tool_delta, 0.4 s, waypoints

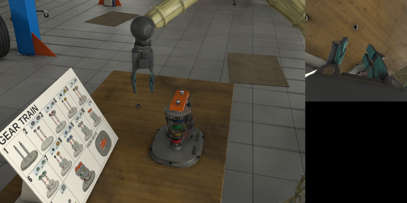R -34 569 1160, 0 100 -1, 99 0 10, 54. Base. Camera 688, 0 48 88, 100 -1 0

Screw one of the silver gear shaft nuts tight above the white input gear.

R552484550501501490500 B500500500
